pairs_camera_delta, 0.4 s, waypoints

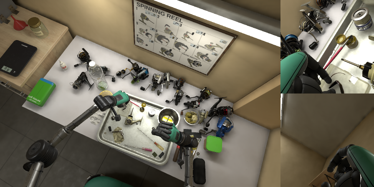R 46 163 799, -96 -27 10, -1 -35 -94, 10, tips 17 29 106, 18 65 108, 6 43 74, -10 40 66, -21 39 60. L -93 65 1070, 0 35 94, -78 59 -22, 3, tips 14 -33 124, 16 -60 125, 7 -43 74, -10 -40 66, -21 -39 59. Base. Camera 1039, 0 -36 -93

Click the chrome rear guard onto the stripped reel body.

R: position x=+1 y=-1 z=+1 rotation rx=-0.1 ry=+0.0 rz=+0.0 grip=+1 thumb thumb_x=+0 thumb_y=+0 thumb_z=+0 index index_x=+0 index_y=+1 index_z=+0 middle middle_x=+0 middle_y=+0 middle_z=+0 ring ring_x=+0 ring_y=+0 ring_z=-1 little little_x=+1 little_y=+0 little_z=+0 | L: position x=-1 y=+2 z=+5 rotation rx=-0.2 ry=-0.2 rz=+0.1 grip=+2 thumb thumb_x=+2 thumb_y=+1 thumb_z=+0 index index_x=-1 index_y=-2 index_z=+0 middle middle_x=+0 middle_y=+0 middle_z=+0 ring ring_x=+0 ring_y=+0 ring_z=+0 little little_x=+0 little_y=+0 little_z=+0 | base forward=+0 left=+0 turn_left=+0.0
